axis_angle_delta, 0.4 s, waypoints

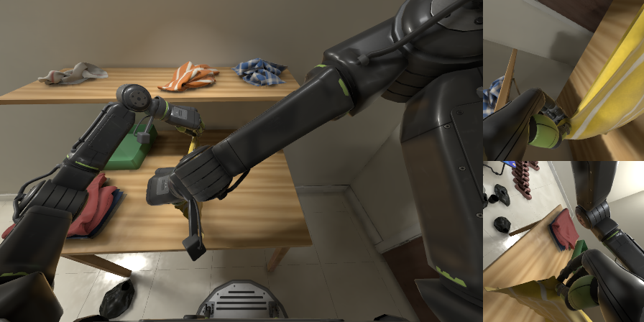R 322 161 242, 45 2 -89, -5 100 0, 0, tips 17 45 121, 21 59 125, 2 47 126, -13 47 122, -28 49 109. L 593 174 241, 48 1 -88, -5 100 -1, 0, tips 17 -45 122, 18 -59 127, 4 -53 125, -12 -49 122, -28 -51 109. Base. Head 0 46. Camera 104 2 603, 70 0 -72, 0 -100 0

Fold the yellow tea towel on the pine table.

right position: -0.2 0.7 1.6; rotation: -0.04 -1.00 0.00 1.4; thumb: 0.1 1.8 -0.9; index: -0.1 -1.5 -0.6; middle: 0.3 -0.8 -0.5; ring: 0.0 0.0 0.0; little: 0.0 0.1 0.0
left position: 0.0 0.5 1.6; rotation: 0.18 -0.98 -0.10 1.3; gripper: 0.0; thumb: 0.1 -1.9 -0.9; index: 0.1 1.9 -0.7; middle: 0.1 0.6 -0.3; ring: 0.0 -0.1 0.0; little: 0.0 0.0 0.0
base: 0.0 0.0 0.0
